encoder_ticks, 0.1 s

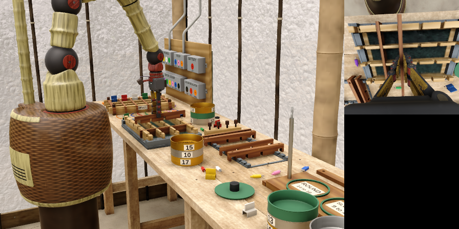R joints 2 11 43 98 0 27 20, 516 -16 111, 1 0 -100, 39 92 1, 9. Torso joints 306. Base. Camera -814 -1468 605, 68 69 -25, 71 -71 -3
2072,2174,2532,3166,2053,2358,2280,9,306,0,0,2048

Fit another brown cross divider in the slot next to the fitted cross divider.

2073,2192,2539,3157,2042,2348,2288,0,306,0,0,2048
